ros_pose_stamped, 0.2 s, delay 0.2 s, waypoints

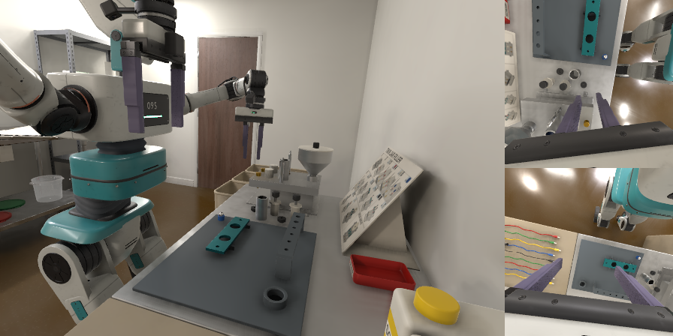R 330 -252 348, 0 0 -100, 0 100 0, 128. L 418 187 215, -1 -1 -100, -98 -18 1, 36. Base. Camera 618 -711 394, -21 95 -24, 97 22 6
right_pose: {position: {x: 0.3303, y: -0.2523, z: 0.3478}, orientation: {x: 0.000, y: 1.000, z: 0.001, w: 0.000}}
right_gripper: {position: 0.1280}
left_pose: {position: {x: 0.4184, y: 0.1871, z: 0.2155}, orientation: {x: 0.768, y: -0.641, z: -0.001, w: 0.005}}
left_gripper: {position: 0.0360}
base: {forward: 0.0000, left: 0.0000, turn_left: 0.000}

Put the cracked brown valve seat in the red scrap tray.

right_pose: {position: {x: 0.3303, y: -0.2518, z: 0.3473}, orientation: {x: 0.000, y: 1.000, z: 0.000, w: 0.000}}
left_pose: {position: {x: 0.4466, y: 0.2394, z: 0.2262}, orientation: {x: 0.793, y: -0.610, z: -0.002, w: -0.001}}
base: {forward: -0.0007, left: 0.0000, turn_left: 0.000}
